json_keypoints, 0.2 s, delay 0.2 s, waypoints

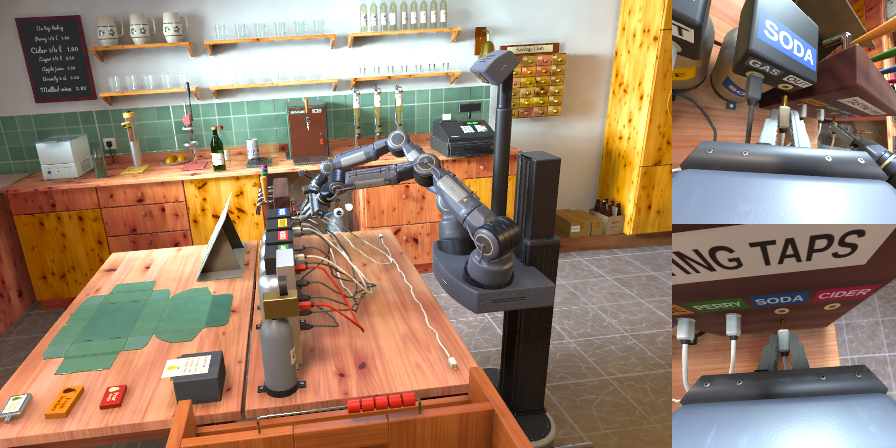R 641 -489 167, 57 0 -82, 0 -100 0, 15. L 640 -236 226, 57 -47 -67, 0 -82 58, 15. Base. Camera 685 1579 823, -9 -94 -33, -99 11 -5
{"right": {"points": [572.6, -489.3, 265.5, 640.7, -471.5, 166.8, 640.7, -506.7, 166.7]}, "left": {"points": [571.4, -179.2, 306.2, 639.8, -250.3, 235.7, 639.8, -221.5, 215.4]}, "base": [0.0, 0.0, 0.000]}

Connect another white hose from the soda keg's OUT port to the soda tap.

{"right": {"points": [596.4, -487.8, 265.4, 664.6, -478.6, 166.6, 664.3, -498.9, 166.5]}, "left": {"points": [595.9, -179.6, 306.6, 665.1, -243.2, 231.3, 664.9, -226.6, 219.8]}, "base": [-0.3, 0.0, 0.000]}
